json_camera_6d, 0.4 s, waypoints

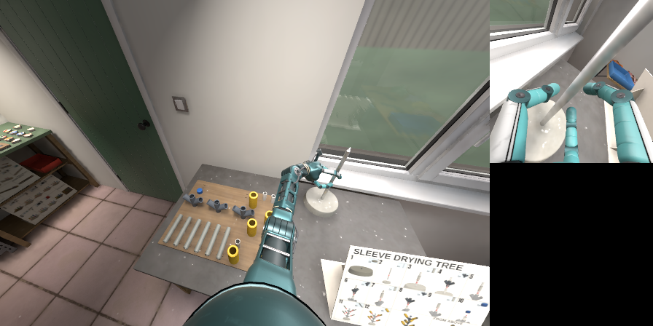R 413 71 766, 93 31 18, -8 68 -73, 45, tips 0 -30 153, 27 15 153, -27 15 152. Base. Head 8 43. Camera 791, 0 -73 -68
{"arm": {"position": [0.413, 0.071, 0.766], "rotation": [0.347, -0.668, -0.658, -0.079, 0.679, -0.730], "gripper": 0.045, "thumb": [0.000, -0.030, 0.153], "index": [0.027, 0.015, 0.153], "middle": [-0.027, 0.015, 0.152]}, "base": [0.000, 0.000, 0.000], "head": [0.140, 0.752]}

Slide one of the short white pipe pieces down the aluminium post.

{"arm": {"position": [0.373, 0.062, 0.763], "rotation": [0.368, -0.659, -0.656, -0.081, 0.680, -0.729], "gripper": 0.045, "thumb": [0.000, -0.030, 0.153], "index": [0.027, 0.016, 0.152], "middle": [-0.027, 0.016, 0.152]}, "base": [0.000, 0.000, 0.000], "head": [0.142, 0.753]}
